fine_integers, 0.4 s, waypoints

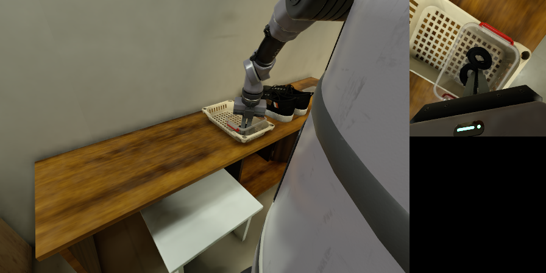R 531 -312 419, 10 -10 -99, -71 -71 0, 6. Camera 99 201 865, 65 -47 -59, -57 -82 3
53097,-31232,41864,28423,-11796,1988,557

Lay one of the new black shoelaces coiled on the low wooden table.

53100,-31050,45658,28467,-11819,2006,31
